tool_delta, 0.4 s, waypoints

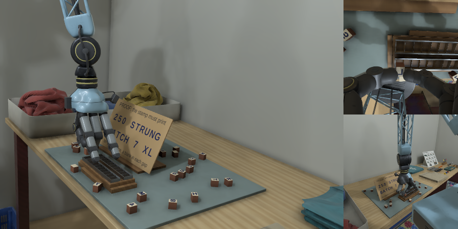R -215 373 1004, 5 100 -7, 60 -9 -79, 8, tips 0 -17 158, 30 112 168, 0 14 160, -30 112 168. Base. Camera 443, 2 25 97, 100 -8 0

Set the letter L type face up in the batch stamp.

R501499509500500500492t500503499i500501499m500495498r500501499 B501500500
